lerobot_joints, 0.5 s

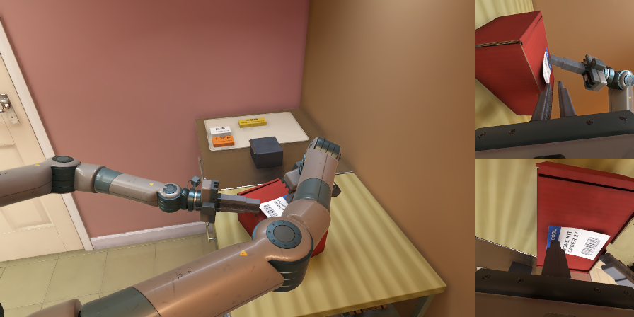R joints 86 33 -83 46 -76 74 -51, 840 -306 1066, 21 37 -90, -88 48 0, 0. L joints 69 11 -90 81 -23 -12 8, 739 -239 1081, 51 -85 -12, 12 -7 99, 14. Torso joints 810. Base. Camera 110 -589 1745, 69 45 -56, 54 -84 -2
{"right_j1.pos": 85.9, "right_j2.pos": 33.0, "right_j3.pos": -83.5, "right_j4.pos": 46.4, "right_j5.pos": -76.4, "right_j6.pos": 73.8, "right_j7.pos": -50.7, "right_grip.pos": 0, "left_j1.pos": 68.7, "left_j2.pos": 10.8, "left_j3.pos": -90.3, "left_j4.pos": 80.7, "left_j5.pos": -22.7, "left_j6.pos": -12.0, "left_j7.pos": 7.9, "left_grip.pos": 11, "t1.pos": 810.3, "forward.pos": 0.0, "left.pos": 0.0, "turn_left.pos": 0.0}

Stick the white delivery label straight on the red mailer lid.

{"right_j1.pos": 86.8, "right_j2.pos": 37.1, "right_j3.pos": -84.1, "right_j4.pos": 57.1, "right_j5.pos": -77.5, "right_j6.pos": 73.1, "right_j7.pos": -43.7, "right_grip.pos": 0, "left_j1.pos": 75.9, "left_j2.pos": 20.5, "left_j3.pos": -90.8, "left_j4.pos": 83.1, "left_j5.pos": -18.1, "left_j6.pos": -4.1, "left_j7.pos": 9.9, "left_grip.pos": 11, "t1.pos": 810.1, "forward.pos": 0.3, "left.pos": 0.1, "turn_left.pos": 0.0}
